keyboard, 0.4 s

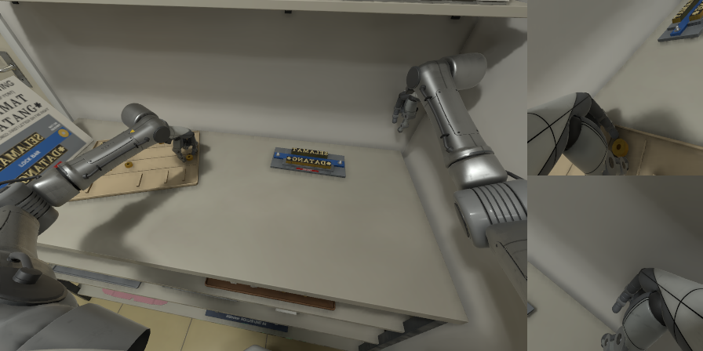R 444 404 642, 0 100 0, 9 0 100, 21, tips 14 25 134, 16 77 135, 7 47 80, -11 43 71. L -283 547 649, 0 100 0, -53 0 -85, 18, tips 15 -27 134, 16 -75 135, 7 -47 81, -10 -44 71. Base. Head 18 45. Camera 1371, 0 71 70, 100 0 0

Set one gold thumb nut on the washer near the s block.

R> x1 L> f2 x5 thumb 1 -4 0 index 0 4 0
